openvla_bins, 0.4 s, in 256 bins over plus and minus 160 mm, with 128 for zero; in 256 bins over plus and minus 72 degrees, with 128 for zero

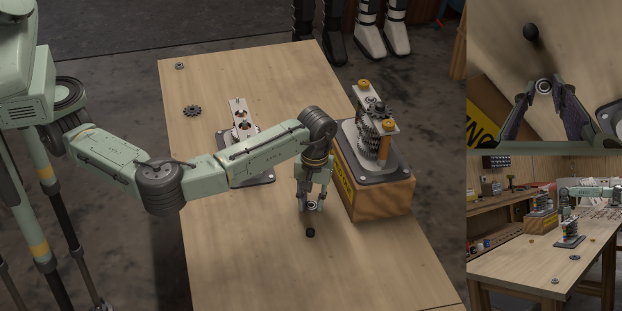R 194 115 1393, 5 73 68, -94 -20 28, 30. Base. Camera 1054, -4 -74 -68

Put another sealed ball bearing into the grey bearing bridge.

122 97 107 128 128 128 42 128 128 128
